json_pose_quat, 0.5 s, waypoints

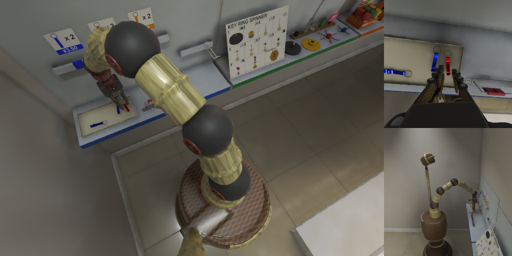R 673 121 60, 0 -5 -100, -4 -100 5, 22. Base. Camera 28 155 825, 35 -28 -89, -61 -79 0
{"arm": {"position": [0.673, 0.121, 0.060], "rotation": [0.023, 0.999, -0.022, -0.002], "gripper": 0.022}, "base": [0.000, 0.000, 0.000]}

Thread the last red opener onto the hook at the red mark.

{"arm": {"position": [0.674, 0.119, 0.028], "rotation": [0.024, 0.999, -0.023, -0.001]}}
